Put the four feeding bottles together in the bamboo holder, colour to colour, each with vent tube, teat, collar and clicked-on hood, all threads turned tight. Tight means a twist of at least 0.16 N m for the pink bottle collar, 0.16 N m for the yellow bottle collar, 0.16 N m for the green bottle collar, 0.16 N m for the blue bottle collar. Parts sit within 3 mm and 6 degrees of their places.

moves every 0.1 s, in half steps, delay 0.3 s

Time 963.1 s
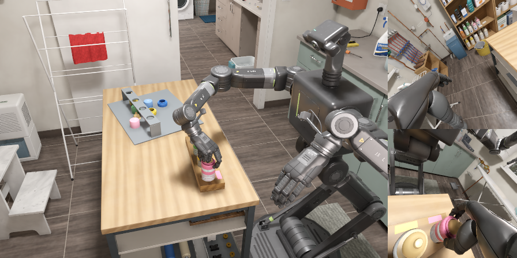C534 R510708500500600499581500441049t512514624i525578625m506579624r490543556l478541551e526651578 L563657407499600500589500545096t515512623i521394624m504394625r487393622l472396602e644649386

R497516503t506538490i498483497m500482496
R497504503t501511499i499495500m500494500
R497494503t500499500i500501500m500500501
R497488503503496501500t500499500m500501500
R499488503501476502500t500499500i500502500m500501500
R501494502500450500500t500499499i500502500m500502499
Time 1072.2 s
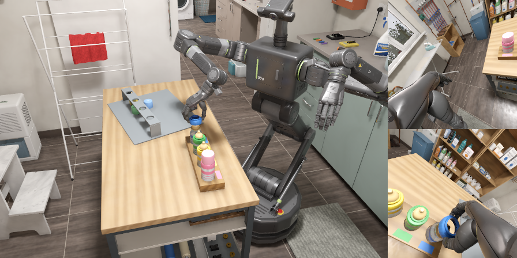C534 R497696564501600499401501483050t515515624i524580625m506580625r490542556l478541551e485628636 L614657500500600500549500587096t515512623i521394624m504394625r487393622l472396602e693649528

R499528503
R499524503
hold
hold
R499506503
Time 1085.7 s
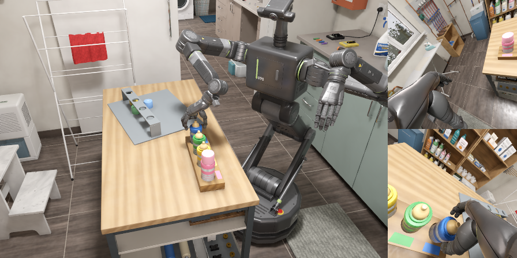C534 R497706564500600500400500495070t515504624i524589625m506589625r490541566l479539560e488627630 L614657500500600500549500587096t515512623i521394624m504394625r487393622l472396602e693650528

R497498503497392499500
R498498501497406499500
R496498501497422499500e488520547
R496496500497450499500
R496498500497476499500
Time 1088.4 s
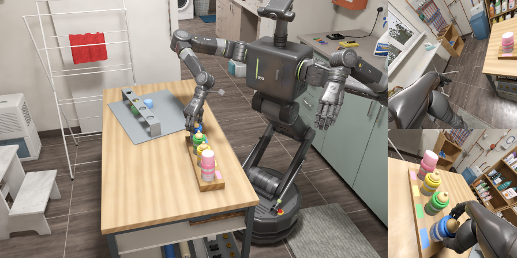C534 R497706564500600500441500419050t514515624i525580625m507580625r491540560l479539554e479634650 L614657501500600500549500587096t515512623i521394624m504394625r487393622l472396602e693650528

R497510503502626499500e547510402
R500510504502626499500t508550480r500501499l500501499e554500416
R497510503502626499500e548506427
R497510503502626499500m498475492r500502499e536526442
R497510503502626499500e523546457
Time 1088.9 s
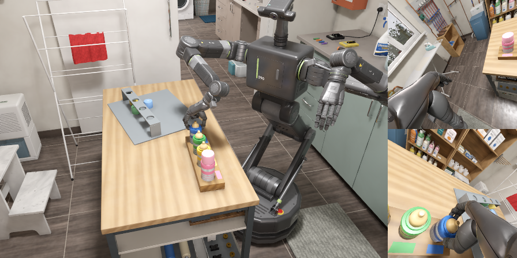C534 R497706564500600499403500523050t514515624i525579625m507580625r490541557l479540552e489634625 L614657501500600500549500587096t515512623i521394624m504394625r487393622l472396602e693649528

R497514503501626497500e514548469
R498520505501626497500
R498526505501626497500
R498532505502626499500t505550480l500501500
R498534505501628497500
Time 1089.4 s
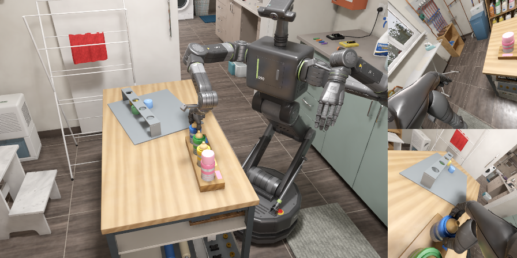C534 R497707563499600499475501597050t515514624i524579625m506579625r490543556l478541551e497639613 L614657500500600500549500587096t515512623i521394624m504394625r487393622l472396602e693649528

R498534505499626498500
R498532505499626498500
R497530503501626497500
R497522503501612497500
R497522503499580498500
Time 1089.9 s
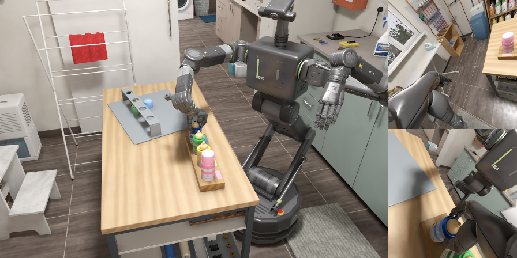C534 R497708564499600499572501569049t510513624i525577625m506578623r490543556l478542551e492647617 L614657501499600500549500587096t515512623i521394624m504394625r487393622l472396602e693649528

R499522503500556500500
R499522503500546500500
R497522503502544499500
R495522504502544499500
R495522504502546499500
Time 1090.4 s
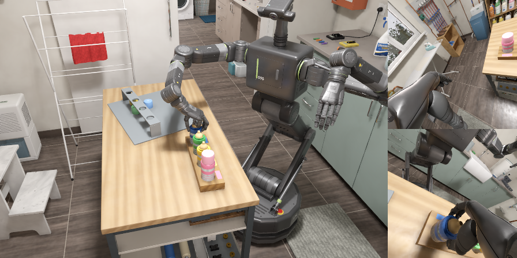C534 R497709564500600499600500496047t505515623i526577625m505577623r490543556l478542551e482647635 L614657501500600500549500587096t515512623i521394624m504394625r487393622l472396602e693649528

R495522504500554500500
R495522504500548500500
R496522506502528499500
hold
R497522503
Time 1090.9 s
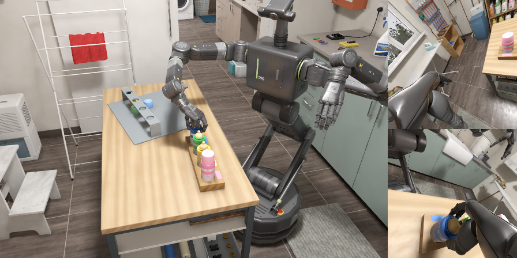C534 R497709563500600499591500458047t506515623i526577625m505577624r490543556l478542551e478645645 L614657501500600500549500587096t515512623i521394624m504394625r487393622l472396602e693649528

R497522503503502501500
hold
hold
R496510506t510539490i496482497m500483496
R496500506t503514498i499494499m500494499
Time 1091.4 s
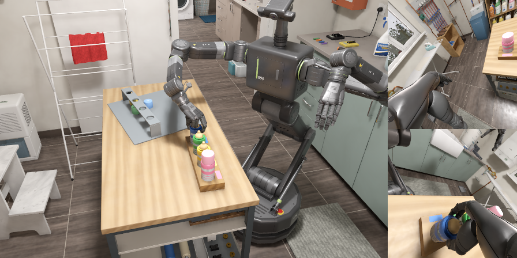C534 R497709563500600499585500448047t505515623i526577625m505577624r490543556l478542551e478644648 L614657501500600500549500587096t515512623i521394624m504394625r487393622l472396602e693649528

R497492503t500499500i500501500m501500500
R497484503500496500500t500499500m500501500
R499484503500476500500t499498500i500501500m500501500
R501492502500450500500t500499500i500502500m500502500
R501502502500416500500t501495500i500505500m500505500r500499501l500499501
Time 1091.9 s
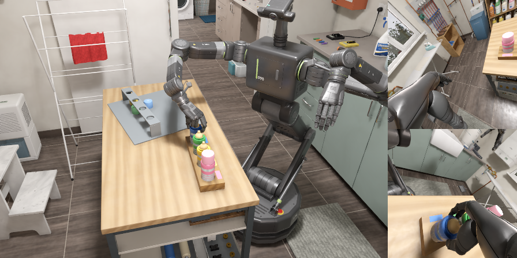C534 R497708564500600500585500448050t506514623i527579625m505579624r490543556l478542551e478644649 L614657500500600500549500587096t515512623i521394624m504394625r487393622l472396602e693650528

R500502500500390500500t506490500i498511500m501511500r500499502l500500503
R500500500500374500500t507492501m501511501r500498506l500499504
R500498500501370502500t507496501i498505500r500499504l501497504e558500385
R501498502501372502500t504500501i499500500m500502501r500497504l501498505
R501498504503372501500m500498500r500498503l500500503
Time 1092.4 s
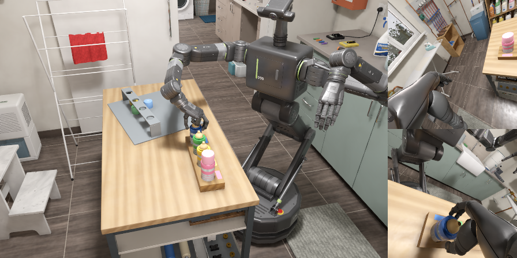C534 R497707564500600499600500497062t507507623i526585625m505585624r490542557l478541552e481647636 L614657500500600500549500587096t515512623i521394624m504394625r487393622l472396602e693649528

R501498504503372501500t501501500m500497500r500499503l500501503e548480440
R499498503501376502500t501501500l500500502e538462458
R499498503501394502500r500501502
R499498503501422502500l501499501
R499498503500458500500
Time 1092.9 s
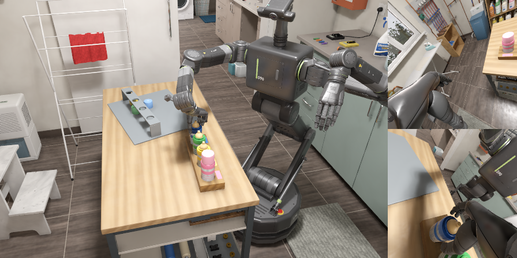C534 R497707564500600500549500587071t514504624i524590625m506590625r490539563l478540558e494645614 L614657500500600500549500587096t515512623i521394624m504394625r487393622l472396602e693649528

R499498503500484500500r500501501
hold
hold
hold
Rt500505500i499494500m500495500
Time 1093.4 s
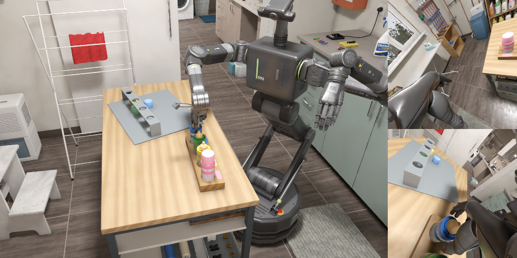C534 R497707564500600500493500600070t515504624i524590625m506589625r490540565l479539560e497640612 L614657500500600500549500587096t515512623i521394624m504394625r487393622l472396602e693649528

hold
Rt500505500i500494500m500495500
Rt500505500i500494500m500495500
Rt500505500i500495500m500495500
Ri500495500m500495500
Rt500499500i500500501m500499500
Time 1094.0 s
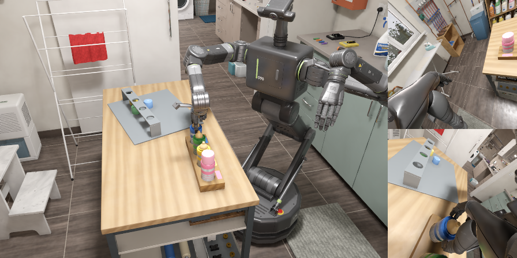C534 R497707564500600500493500600060t515509624i523584625m506585625r490541566l479539560e497640612 L614657500500600500549500587096t515512623i521394624m504394625r487393622l472396602e693649528

Rt501518498i499492499m500492498r500500499l500500499
Rt503538491i498482497m500483495r500500497l500500497
Rt505551482i498474494m500476492l501500497
R499504503500514500500t505549482r500500497
R501512502500536500500t505550481i498472493m499474492r500500497l501501497
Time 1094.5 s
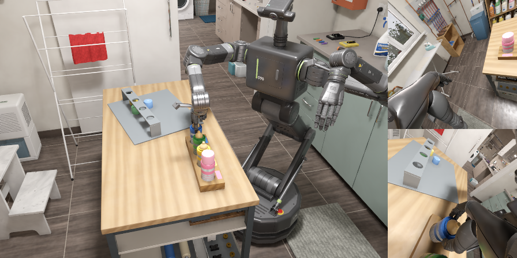C534 R497707564500600500493500600052t515513624i523579625m506580625r490541565l479539559e497640612 L614657500500600500549500587096t515512623i521394624m504394625r487393622l472396602e693649528

R500524500500568500500t505549481
R500534500500600500500m499473492r500500497
R500538500499620498500i495473493r499500497l500500498
R502538499499630498500e461532544
R496492500500460500500t510549481m499474492r500501497l500500498
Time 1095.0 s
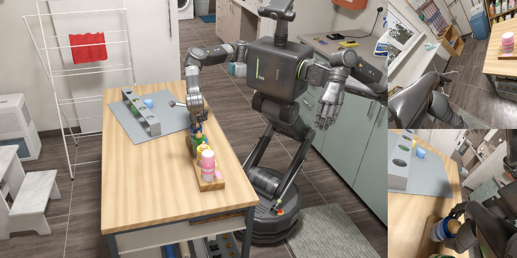C534 R497707564499600500524500597048t510516624i527578625m506581625r491540561l479540555e497642612 L614657501500600500549500587096t515512623i521394624m504394625r487393622l472396602e693649528

hold
hold
Rr499501499l500501499
hold
hold
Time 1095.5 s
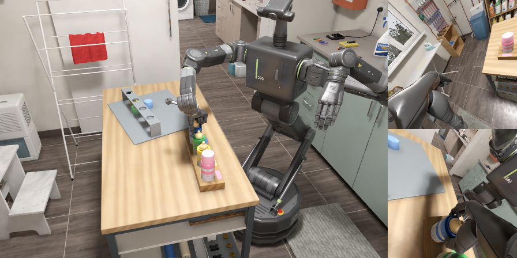C534 R497708563500600500539500592049t511515624i525578625m505579625r491541557l479540552e495645613 L614657500500600500549500587096t515512623i521394624m504394625r487393622l472396602e694649528

Rt508550481r500502499l500501499
hold
hold
hold
hold
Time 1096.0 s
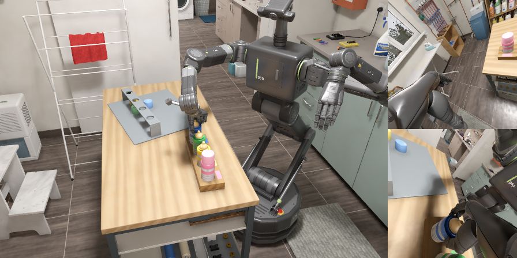C534 R496708564499600500537500593049t511515624i525578625m505579625r490543556l478541551e496644612 L614657500500600500549500587096t515512623i521394624m504394625r487393622l472396602e693649528

Rt504535491i497483497m501483496
R499496503t501508499i499496499m500496499
Rt500499500i500501500m500501500
R501494502t500499500i500501500m500501500
R501494502t500499500i500502500m500502500
R500490504t500499500i500502500m500502500
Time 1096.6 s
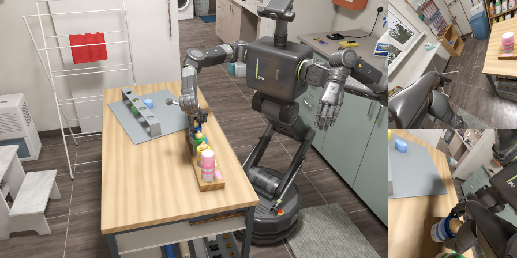C534 R496708563499600500537500593051t511513624i526579625m505580625r490543556l478542551e496644612 L614657500500600500549500587096t515512623i521394624m504394625r487393622l472396602e693649528

R495476510500496500500t502494499i499507500m500507500r500499502l500499501
R485462523500490500500t503489499i499511500m501512500r500496504l501497503
R461472557500480500500t503492500i499508500m501509500r500499505l501498505e472460545
R436492592500472500500t503497501i499503500m501504500r500499503e459444573
R421510615500468500500t502501501i499499500m501498500r500501505l500500502e454452589
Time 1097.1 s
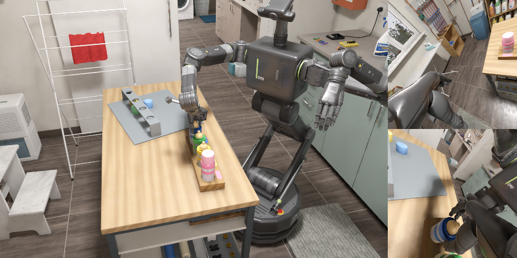C534 R496704564499600500535500594061t511508624i525584625m505586625r490543557l478541551e496643613 L614657500500600500549500587096t515512623i521394624m504394625r487393622l472396602e693649528

R417514621500466500500m500497500l500500503e454466600
R419518620502466499500e458484599
R420514617502468499500t500501500r500500502l500500503
R420516617502468499500
R420516617500468500500r500499501
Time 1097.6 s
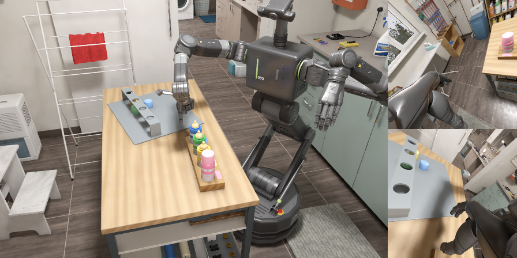C534 R479705588499600499511501599071t515503624i524589625m506590625r490541564l478539557e486632631 L614657501500600500549500587096t515512623i521394624m504394625r487393622l472396602e693649528

R419516615500466500500r500499501l501500501
R420518617501466502500
R419518615501468502500
R419518615503468501500e502528614
R417516616502466499500e508544621
